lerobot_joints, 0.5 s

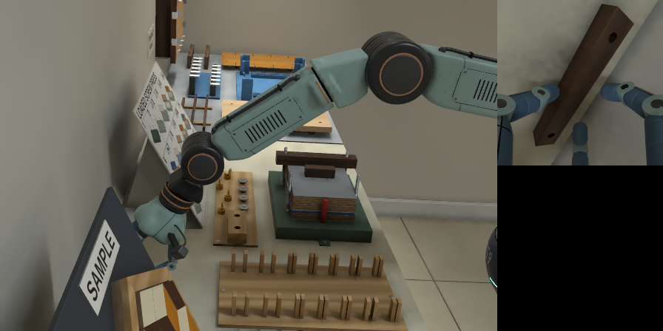R joints -9 69 53 -2 25 6, 775 129 40, 47 7 -88, 88 7 48, 51, tips 0 -34 147, 29 17 146, -29 17 146. Torso joints 321. Base. Camera 491 1074 671, 8 -91 -40, -99 -12 7
{"j1.pos": -9.5, "j2.pos": 69.3, "j3.pos": 52.8, "j4.pos": -2.4, "j5.pos": 25.4, "j6.pos": 6.0, "grip.pos": 36, "thumb_x.pos": 0.0, "thumb_y.pos": -33.8, "thumb_z.pos": 146.7, "index_x.pos": 29.2, "index_y.pos": 17.1, "index_z.pos": 146.4, "middle_x.pos": -29.0, "middle_y.pos": 16.9, "middle_z.pos": 146.5, "t1.pos": 321.2, "forward.pos": 0.0, "left.pos": 0.0, "turn_left.pos": 0.0}

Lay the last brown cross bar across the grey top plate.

{"j1.pos": -9.4, "j2.pos": 74.3, "j3.pos": 45.8, "j4.pos": -2.2, "j5.pos": 27.3, "j6.pos": 5.7, "grip.pos": 36, "thumb_x.pos": 0.0, "thumb_y.pos": -34.3, "thumb_z.pos": 146.7, "index_x.pos": 28.6, "index_y.pos": 17.1, "index_z.pos": 146.3, "middle_x.pos": -29.2, "middle_y.pos": 16.9, "middle_z.pos": 146.4, "t1.pos": 321.2, "forward.pos": 0.0, "left.pos": 0.0, "turn_left.pos": 0.0}
